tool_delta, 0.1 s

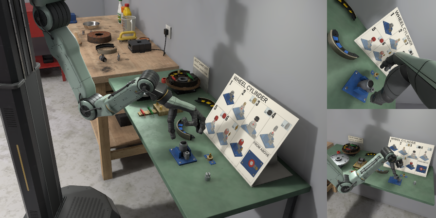R 102 732 1105, 16 94 -31, 95 -7 29, 92, tips 19 3 149, 31 113 151, 8 114 150, -13 49 79. Base. Camera 1728, 1 49 87, 100 -2 0

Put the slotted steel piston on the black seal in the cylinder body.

R501504502500500500484t500511500i500494500m500489500r500500500 B500500500
